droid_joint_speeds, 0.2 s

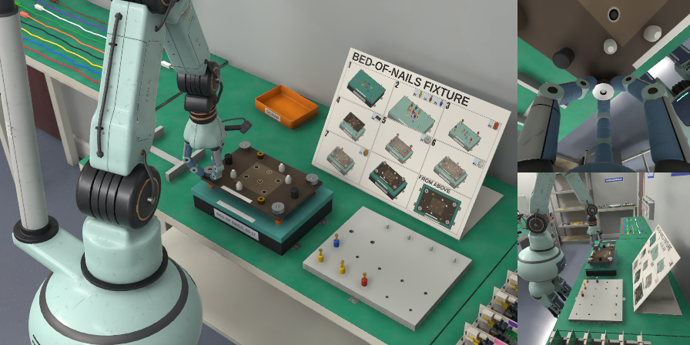R joints -18 14 136 -6 23 -168, 300 104 909, 0 0 -100, -98 -21 0, 21, tips 0 -19 147, 16 10 146, -16 9 146. Torso joints 281. Base. Camera -673 -949 2081, 56 52 -64, 65 -76 -5

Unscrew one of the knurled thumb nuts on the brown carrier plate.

[0.00, 0.00, 0.00, 0.00, 0.00, 0.05, 0.96, 0.000, -0.017, 0.008, 0.019, 0.013, 0.013, -0.020, 0.012, 0.013, 0.000, 0.000, 0.000, 0.00]
